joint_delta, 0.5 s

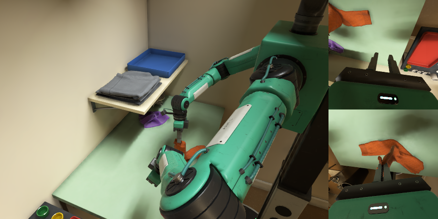R joints 53 15 -91 93 64 -72 -121, 432 65 178, -15 20 -97, 31 -92 -24, 4. L joints 66 87 -115 130 -153 36 -105, 377 382 250, 42 -16 -90, 0 98 -17, 30. Torso joints 920. Base. Camera 63 836 953, 43 -71 -56, -85 -53 2

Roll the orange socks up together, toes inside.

R464452492436456538543501 B500500500
